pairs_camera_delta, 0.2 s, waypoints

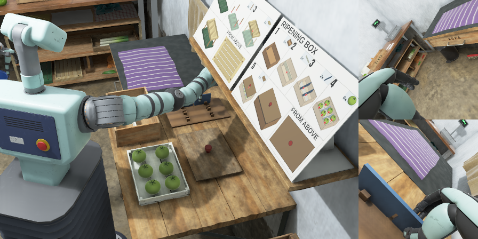R 94 -107 1876, 1 78 62, -27 -60 75, 23, tips 13 21 104, 17 57 105, 3 57 105. L -734 -231 1701, 1 77 63, -15 63 -76, 81, tips 12 8 104, 18 -87 105, 3 -87 106. Base. Camera 1149, 0 -78 -63

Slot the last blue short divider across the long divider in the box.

R: position x=+0 y=+0 z=+0 grip=-19 thumb thumb_x=+1 thumb_y=+13 thumb_z=-2 index index_x=+1 index_y=-8 index_z=-2 middle middle_x=+0 middle_y=-8 middle_z=-3 | L: position x=+0 y=+0 z=+0 index index_x=+0 index_y=+0 index_z=+0 middle middle_x=+0 middle_y=+0 middle_z=+0 | base forward=+0 left=+0 turn_left=+0.0
